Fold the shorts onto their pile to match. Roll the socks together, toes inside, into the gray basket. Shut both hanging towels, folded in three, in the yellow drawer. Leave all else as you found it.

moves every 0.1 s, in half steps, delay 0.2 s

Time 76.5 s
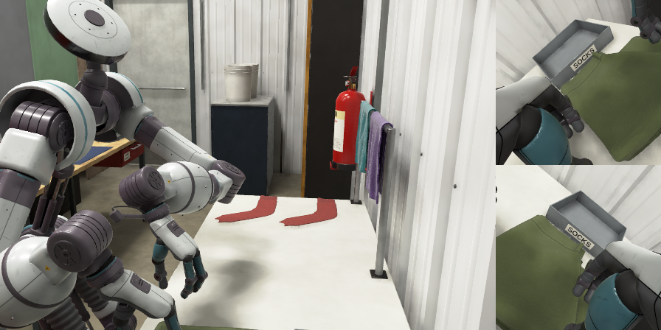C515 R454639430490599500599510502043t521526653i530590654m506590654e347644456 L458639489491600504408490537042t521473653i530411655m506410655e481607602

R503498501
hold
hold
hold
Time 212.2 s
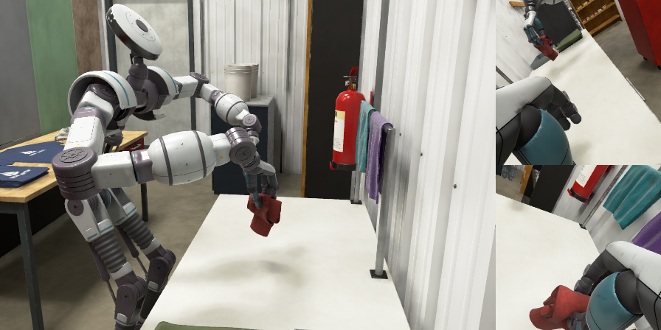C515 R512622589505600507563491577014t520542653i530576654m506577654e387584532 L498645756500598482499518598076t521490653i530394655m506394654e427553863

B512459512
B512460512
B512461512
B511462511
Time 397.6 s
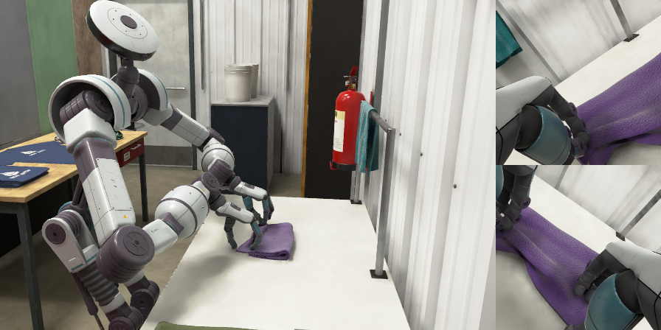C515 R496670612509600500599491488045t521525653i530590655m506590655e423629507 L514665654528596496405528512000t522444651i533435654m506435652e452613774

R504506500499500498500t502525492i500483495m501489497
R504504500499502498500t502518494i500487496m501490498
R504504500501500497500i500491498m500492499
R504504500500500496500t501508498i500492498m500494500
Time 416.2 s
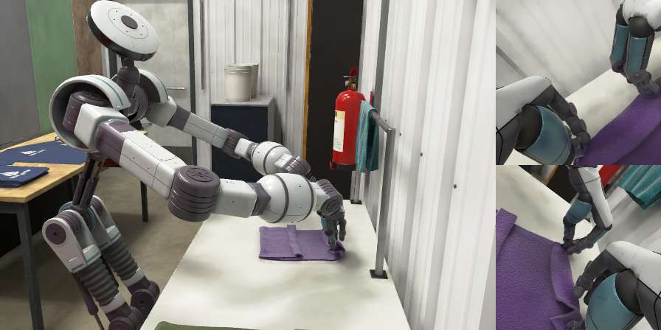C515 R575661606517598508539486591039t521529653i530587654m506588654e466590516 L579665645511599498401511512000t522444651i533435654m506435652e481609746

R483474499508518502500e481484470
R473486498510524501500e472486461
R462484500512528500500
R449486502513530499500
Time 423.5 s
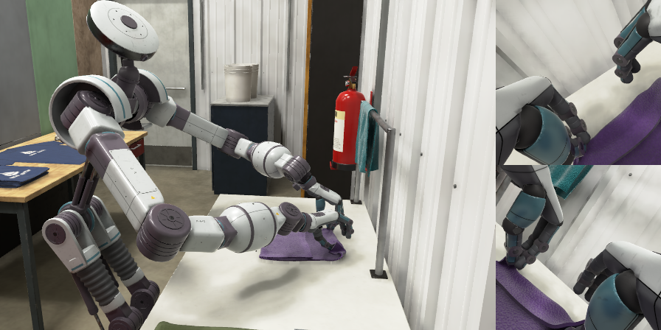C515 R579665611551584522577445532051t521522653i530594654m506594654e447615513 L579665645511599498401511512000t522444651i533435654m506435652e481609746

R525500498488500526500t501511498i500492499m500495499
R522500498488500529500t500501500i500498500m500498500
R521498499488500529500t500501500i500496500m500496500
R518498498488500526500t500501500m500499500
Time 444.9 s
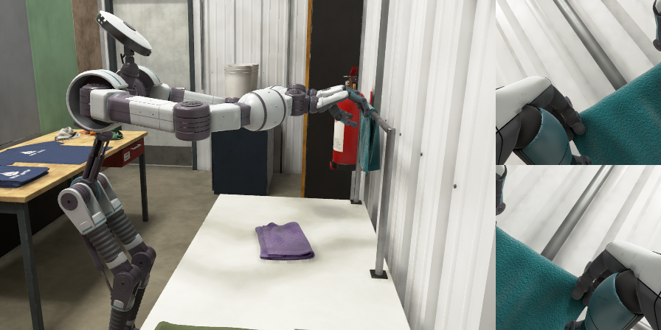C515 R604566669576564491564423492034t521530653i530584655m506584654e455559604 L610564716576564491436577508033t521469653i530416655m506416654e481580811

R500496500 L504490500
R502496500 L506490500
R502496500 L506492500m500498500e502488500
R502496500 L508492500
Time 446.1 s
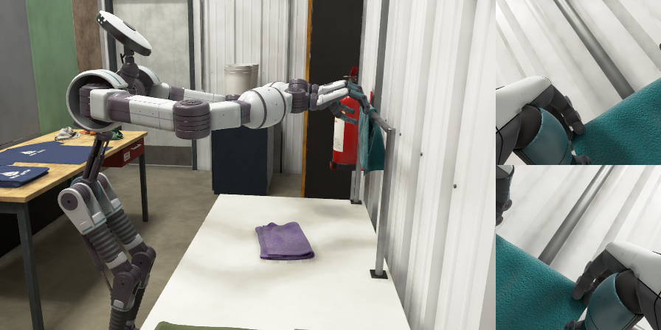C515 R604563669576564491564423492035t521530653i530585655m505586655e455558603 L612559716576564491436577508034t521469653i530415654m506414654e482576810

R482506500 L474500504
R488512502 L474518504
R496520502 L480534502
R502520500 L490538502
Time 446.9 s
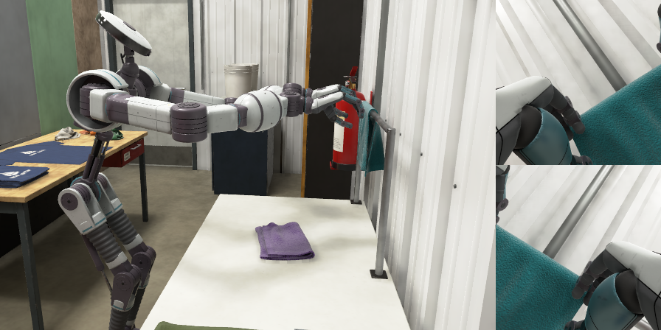C515 R600567669576564491564423492035t521530653i530585655m506585655e453560601 L606565717576564491436577508034t521469653i530415655m506414655e480581814

hold
hold
hold
hold
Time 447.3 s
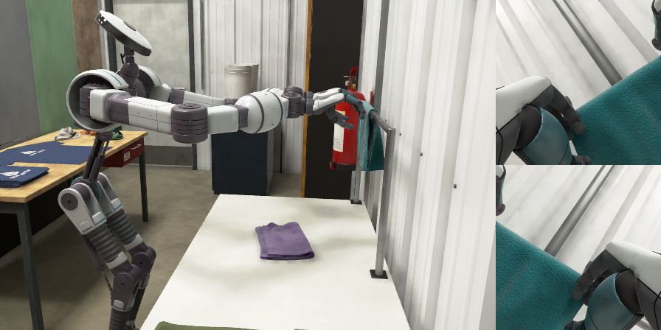C515 R601568669576564491564423492035t521530653i530585655m506585655e453560601 L607567717576564491436577508034t521469653i530415655m506414655e479581814

hold
hold
R508502502 L506496504
R514502504 L510492506
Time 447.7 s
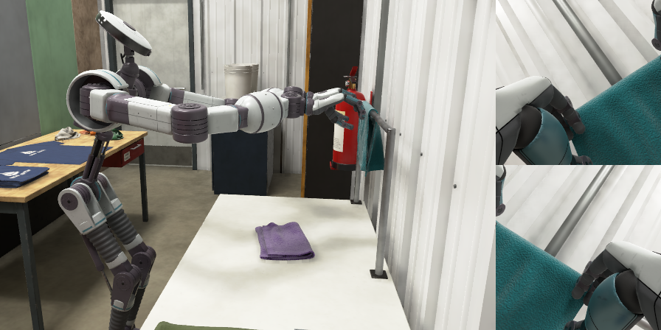C515 R601568669576564491564423492035t521530653i530585655m506585655e453561601 L607567717576564491436577508034t521469653i530415655m506414655e479581814

R518500504 L514490506
R518496500 L516494502
R514494498e506490508 L514494498
R508494498 L508496496
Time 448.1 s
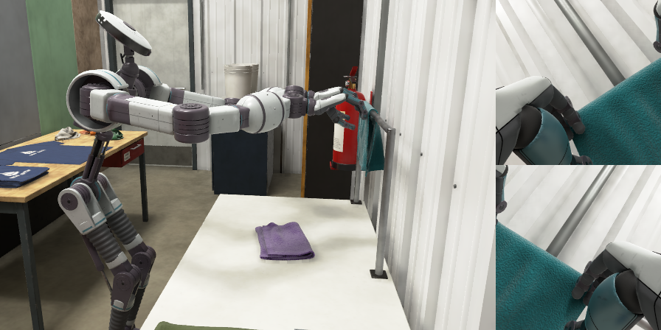C515 R603568670576564491564423492035t521530653i530585655m506585655e454561603 L608566718576564491436577508034t521469653i530415655m506414655e480581814

R504492498 L502492496
R502492500m500504501 L502492500
R500490500 L502490500
R500488500m499504501 L502490500
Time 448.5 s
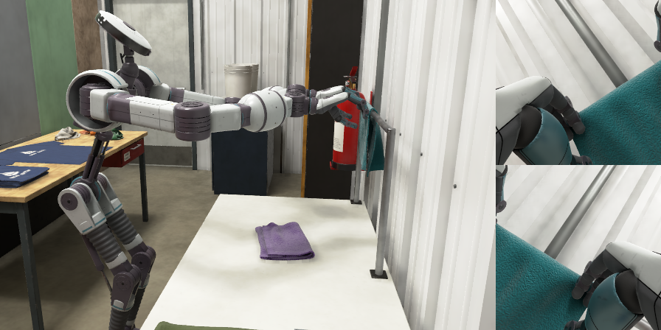C515 R604567670576564491563423492033t521530653i530585655m506583654e455559604 L610565718576564491436577508034t521469653i530415655m506415655e480580812

R500488500m499504501 L502490500
R500488500 L502490500
R502490500 L504492500
R504488500 L506490498
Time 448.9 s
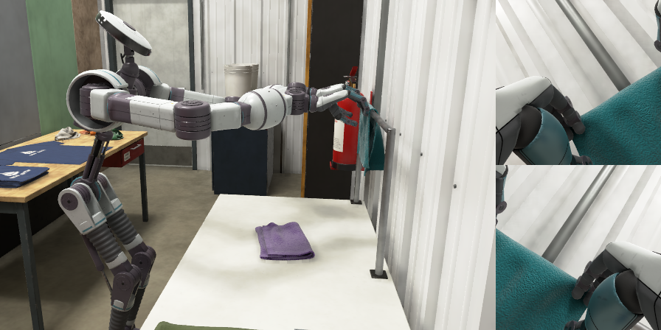C515 R604565670576564491564423492034t521530653i530585655m505585654e455558604 L610563718576564491436577508034t521469653i530415655m506415655e481579812

R506490500 L506490498
R506490498m500501500 L506492500
R508492498 L508494500
R508492498m501501500 L510494500i500499500
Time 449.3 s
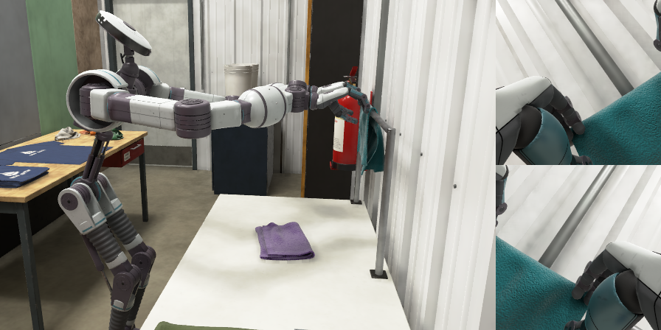C515 R605562670576564491564423492035t521530653i530585655m505586655e455557604 L611561717576564491436577508034t521469653i530416654m506415655e481578811

R510492500 L512494498
R512494498 L512496500
R514496498m500500501 L514498498
R514498496e506490508 L514502500e504490496
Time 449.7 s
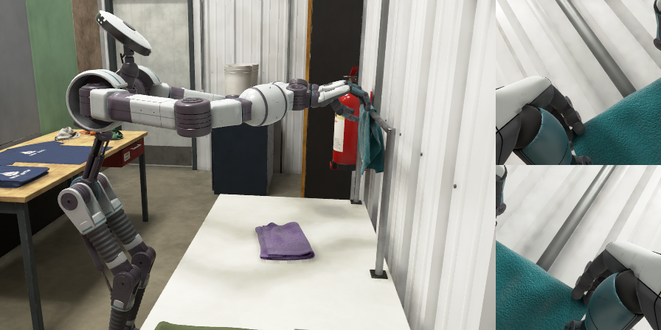C515 R606560670576564491564423492035t521530653i530585655m506586654e456556605 L612559717576564491436577508033t521469653i530415654m506416654e482577810

R514500498 L514502498
R516502498 L514504498i500499501m500498501
R516506498m500499500 L516508496
R516506498 L516508498
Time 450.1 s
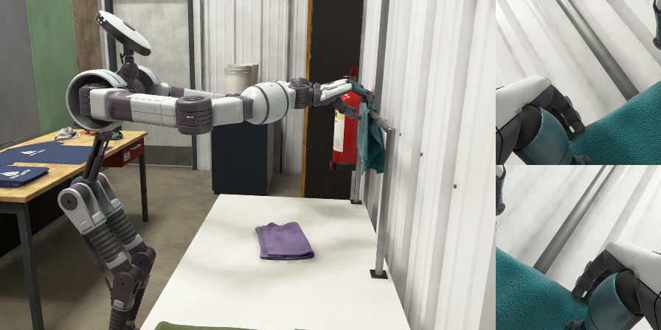C515 R608559669576564491563423492035t521530653i530585655m506586655e457555607 L614558717576564491436577508034t521469653i530415654m506415654e483575809

R516510498 L514508498m500501500
R516510498 L514508498
R514512498 L514510498i499502499m500502499
R514512498t500501500i500497499 L512512498t500499500i500505499m500503499
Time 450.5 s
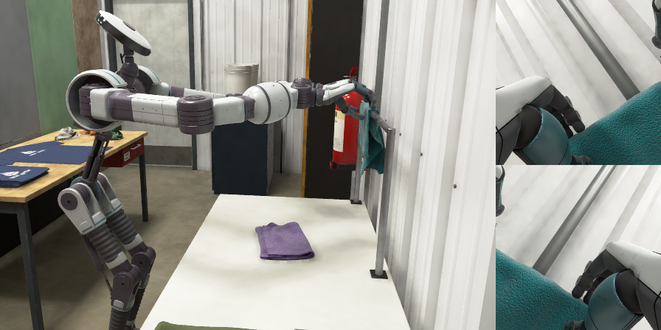C515 R610559669576564491563423492036t521530653i530586655m506586655e458555608 L616558717576564491436577508036t521469653i530413655m506413655e483575808

R512510498m500497499 L510508498m500502499
Rt501510498i500492498m500494498 L508506500t501490498i500510498m500505499
R506502500t502522494i499484496m500490496 L508504500t502479495i500517496m500509498
R506500500t503531490i499477494m500487496 L506502500t503470490i499524493m500512496
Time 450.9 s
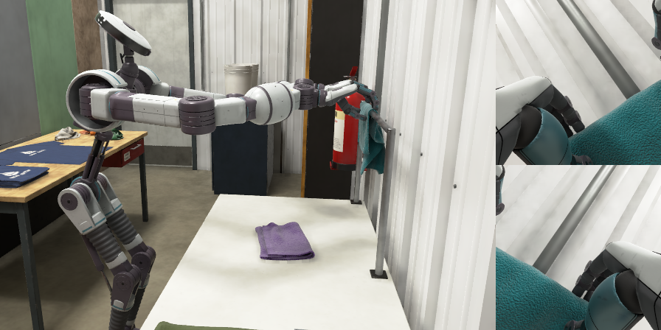C515 R612560669576564491563423492036t521531653i530587654m506587655e459555610 L618559717576564491437577508035t521469653i530413655m506413655e483575806

Rm500488496 L504502500t502476491i499523493m501511496
R504502500i500480494 Lm501511497
Rt503525491i500479494m500489497 Lt503476491i500522493
L508510500t503478493
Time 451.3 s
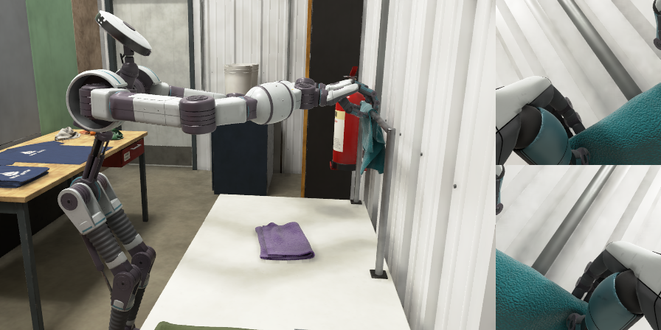C515 R613559669576564491563423492022t522541651i529582654m506583654e459555610 L619558716576564491436577508019t522458651i529419654m506418653e484574806

R508510500t502524491m501490497 Lt502486496i500515496m500506499
Rt501513496i500487496m501494499 L516516498t501491498i500513497m500505499
Rt501508498i500491497m500497500 Lt501495499i500511497m500504499
Rt500505499i500493498 Lt500497500i500509498m500503500
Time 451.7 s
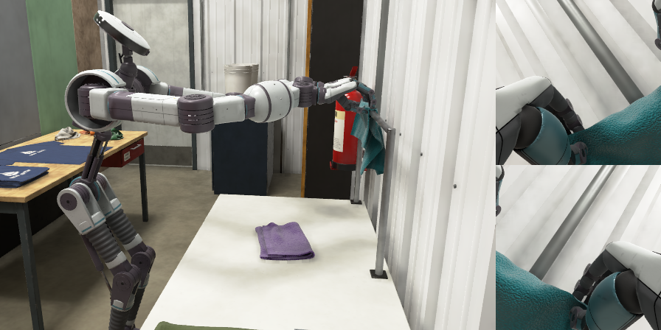C515 R611557669577564491563423492005t523550649i530575653m506575652e459555610 L617556717576564490437577508006t522451649i529424654m506423653e484574806

R518522498t500503500i500493499m500498500 L518522498i500508498
R520524498t500503500i500494499 L520522498t500497500
Rt500503500 Lt500496499m500503499
Rm500498500
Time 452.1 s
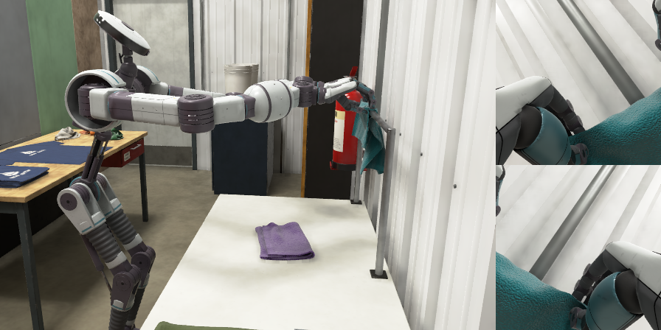C515 R611557669577563491563423492006t522549650i530574653m506574652e459555610 L618556717577564490437577508007t522452650i529425654m506424654e484574806

hold
R520524496
hold
Rt500504499 Lt500497500
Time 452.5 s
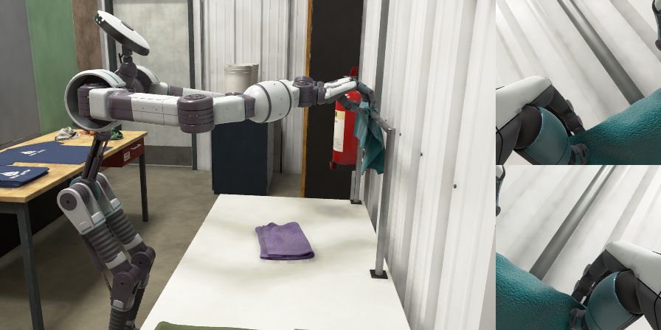C515 R611557669577563491563423492007t522547651i530574653m506574653e459555610 L618556716577564490437577508007t522453650i529425654m506424654e484574805

hold
hold
R516520498 L516520498
R510516498t500503499i500495499 L510516500
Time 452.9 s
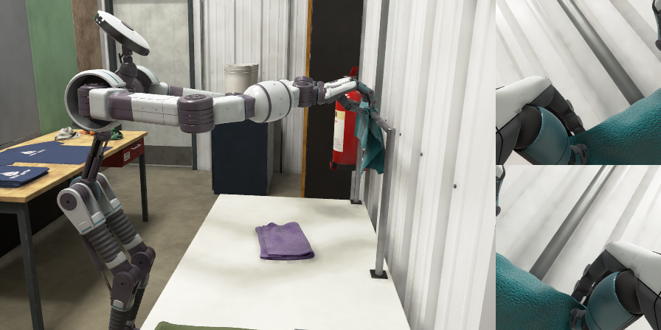C515 R611557669577563491563423492007t522547651i530574653m506574653e459555610 L618556717577564490437577508007t522453651i529425654m506424654e484574805

R506512498 L506512500t500496499
R502508500 L502508500
R500504500e498490496 L500504500m500504499
R498502500t500504499i500494498 L498502502
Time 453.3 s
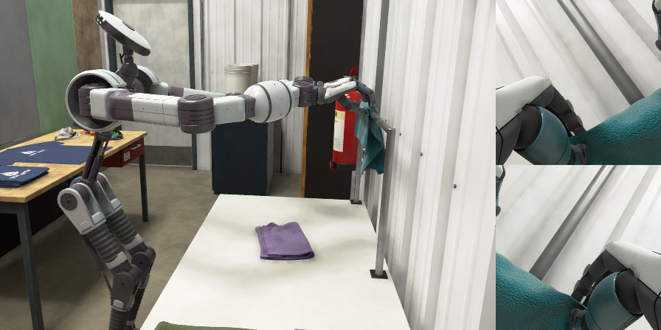C515 R611557669577564491563423492007t522547651i530575654m506574653e458555609 L617556717576564490437577508007t522453651i530425654m506424654e484574806

R496500500 L496500502i500508498
R494500500 L496500502
R494498500m500498500 L496498502t501495499i500507498
R496498500 L496498500i500507498m500502500
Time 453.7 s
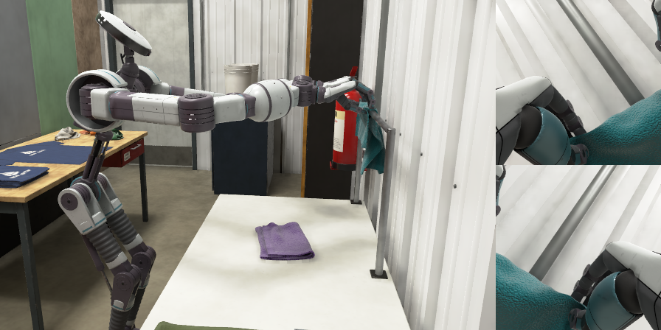C515 R611557669576564491563423492006t522548651i530574654m506574653e458553608 L616556717576564491436577508006t522453651i530427654m506426654e483574807

R496496500 L496498500
R496496502m500498499 L494498500t500494498i500507498m500502499
R494496502 L494498502m500502499
R492496502 L492496500e498492508
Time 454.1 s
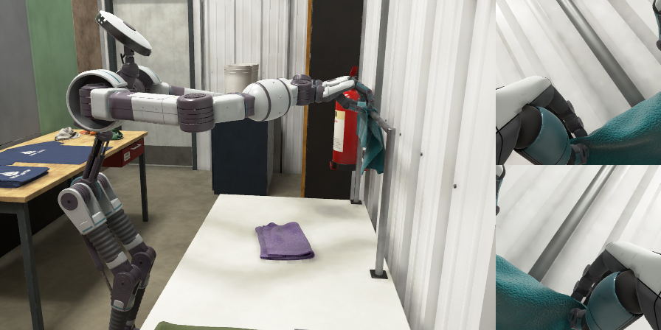C515 R609556669576564491564423492005t522548651i530573653m506573654e457553607 L615555717576564491436577508004t522453652i530429654m506428654e483573808

R490496502 L492496502
R490494502 L490492502
R494498500
hold
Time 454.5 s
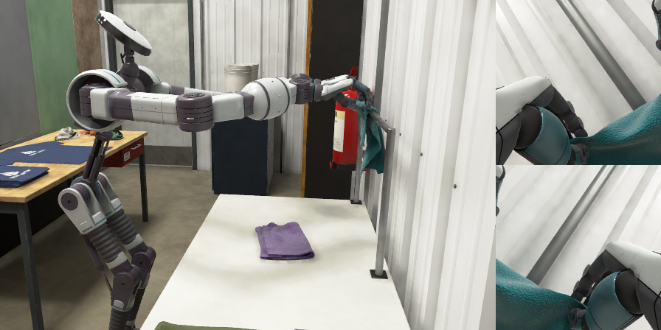C515 R608554669576564491564423492004t522548651i530573653m506573653e457552607 L614553717576564491436577508003t522453651i530429654m506428653e483572809

hold
hold
hold
hold
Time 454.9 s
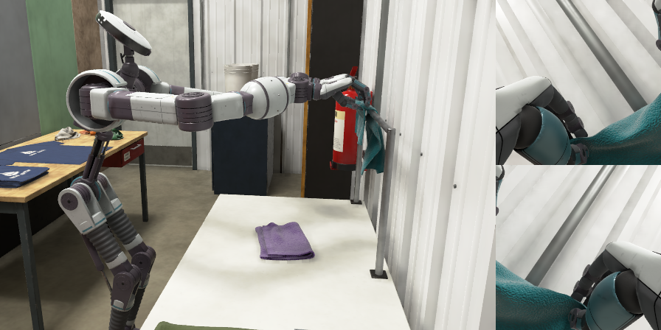C515 R607554669576564491564423492004t522548651i530573653m506573653e456552606 L613553717576564491436577508003t522453651i530429654m506428653e483572810

R496492500500500502500 L496490500500500502500
R492482502500500504500t501511496i499490497m500496498 L492482500500500504500t501486495i499512496m500504499
R488472502500500506500t503522491i499483494m500492497 L488472502500500506500t503475490i499518492m500508497
R486472502502500506500t503524490i499482493m501492497 L486472504502500506500t503473489i499520492m500508497
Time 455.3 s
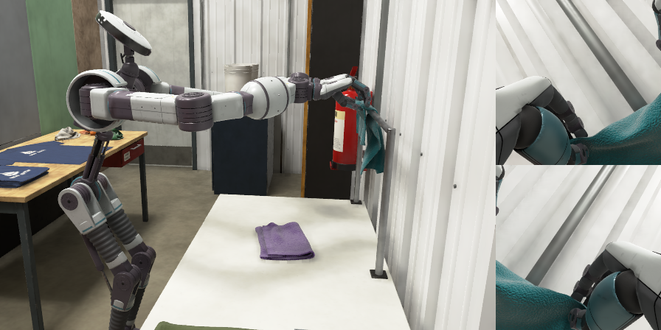C515 R607554669576565491564424492004t522548651i530573653m506573653e456552606 L613553717576565491436576508003t522453651i530429654m506428653e483572810

R484468500502500506500t503524490m501492497e496468494 L484466504502500506500t503473488i499520491m500508496
R482464500502500508500t503525490i500482493 L482464502500500508500t503473488i500521491m501508497
R478462500500500508500i500481493m500492497 L480464502500500508500t504473488e502468508
R476458504500500508500t503525489i500480492 L476458504502500508500i500522491
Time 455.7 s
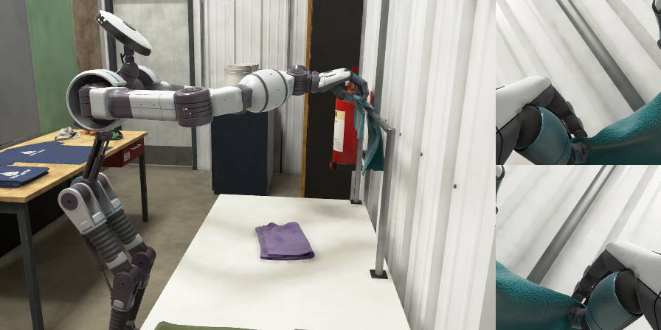C515 R604548670573567491567426491001t522549651i529571653m506571653e456547605 L610547718573567491433574509001t522451651i529430654m506431653e483568811

R472460504500500508500t503526489m500491497 L474460506502500506500t502472488
R472460504502500506500i499479492 L472462504500500506500m500507497
R472466504502500504500m501491496 L472466504500500506500i498522491m500508497
R474468502500500504500t503527488m501491496e488472490 L472468504t502471487
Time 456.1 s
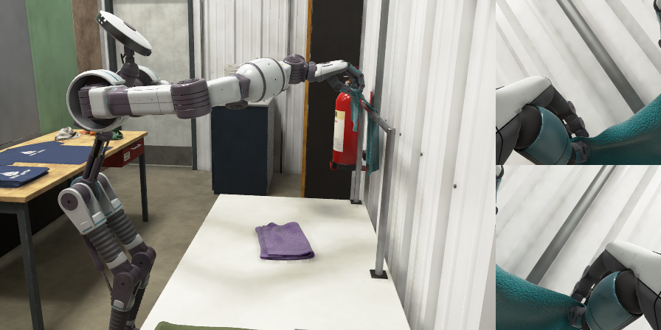C515 R599540670570571491571430491001t523550651i530571654m506570653e454540604 L606539719570571492429570509000t523452652i531430654m506432653e483562812

R474470500500500504500i501478491m501491496 L474470504500500504500i498523490
R472472500 L474472506t502470487
R472472502500500502500t503528488m501491496 L474474508502500504500m500507496
R472472500500502502500m501491496 L474478506
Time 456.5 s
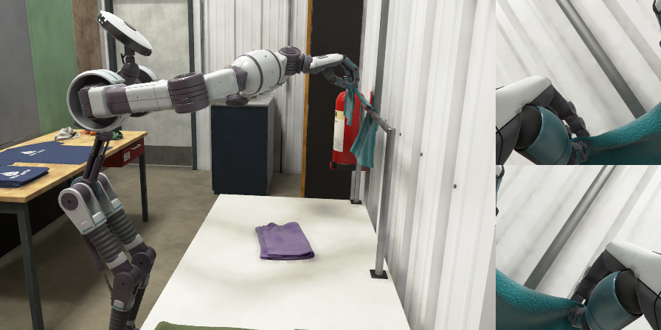C515 R595534671568573492573432491000t522549651i529571654m506569653e452536602 L600533719568573491427568509000t524452652i534431655m506434653e483558814

L480480506t500470487i492522490m501507497
R480480498t501528487i497477490
Rm500490496 Li492523490
Li494525489
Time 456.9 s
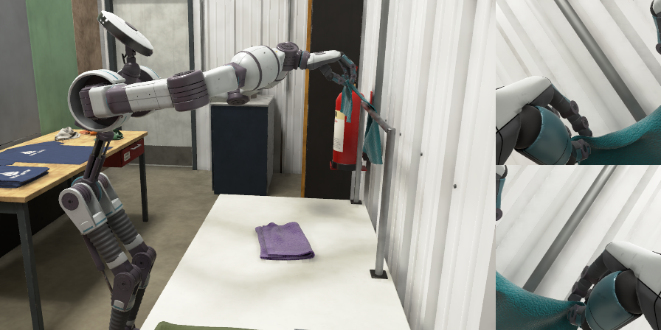C515 R592532671566575491574433491000t525551652i532571655m506568653e451534601 L598531719566575492426566510000t526450652i536430655m506435652e483556815

Li497527489
Rt501528487i498477490 Lt502471487
Lm500506497
Lt498469486m500507497
